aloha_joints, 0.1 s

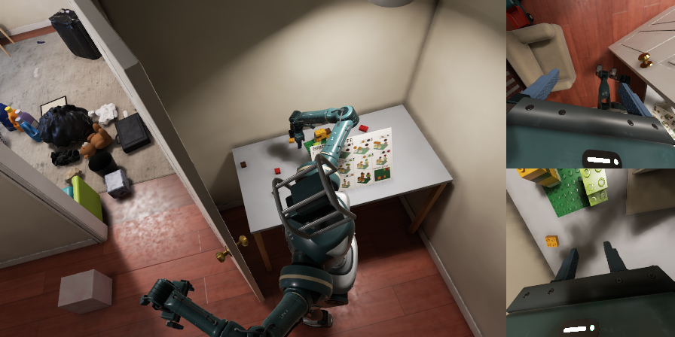R joints 67 114 -96 97 -84 62 -45, 195 -627 133, -1 -1 -100, -44 90 0, 47. L joints -22 133 35 84 129 -99 19, 431 367 491, 0 0 -100, 0 -100 0, 110. Torso joints 426. Base. Camera -2 508 1625, 23 -52 -82, -97 -20 -14
[-0.382, 2.326, 0.617, 1.464, 2.253, -1.726, 0.326, 1.00, 1.163, 1.982, -1.679, 1.691, -1.465, 1.079, -0.783, 0.43, 0.426, 0.000, 0.000, 0.000]

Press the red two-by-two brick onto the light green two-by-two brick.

[-0.382, 2.326, 0.617, 1.464, 2.253, -1.725, 0.326, 1.00, 1.134, 1.909, -1.643, 1.782, -1.530, 1.066, -0.556, 0.43, 0.426, 0.000, 0.000, 0.000]
